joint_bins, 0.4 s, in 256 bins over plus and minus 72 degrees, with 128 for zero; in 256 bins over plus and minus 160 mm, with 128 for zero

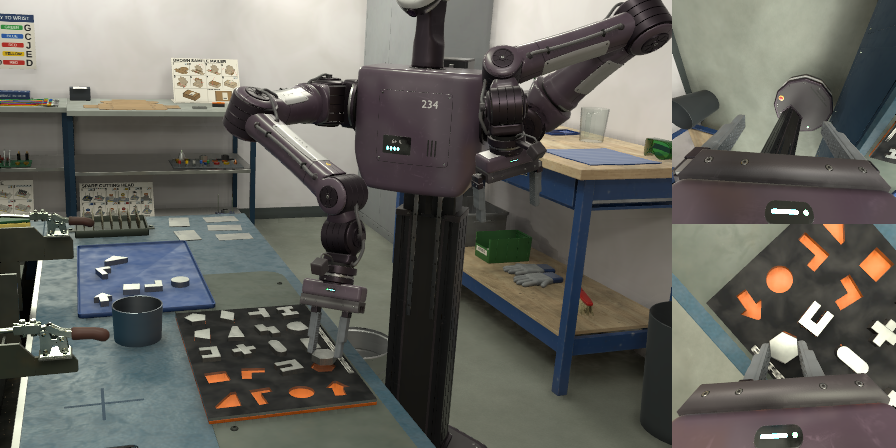R joints 91 13 -114 85 -59 -16 -20, 551 -23 44, 35 1 -94, 4 -100 0, 40. L joints 165 46 -141 141 -73 50 -154, 267 237 281, -25 8 -96, 64 -73 -23, 110. Torso joints 684. Base. Camera 1763 435 621, -91 -34 -26, -36 93 4

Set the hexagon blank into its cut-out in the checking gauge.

126 128 127 126 130 127 126 69 128 128 128 128 128 128 128 255 128 128 128 128
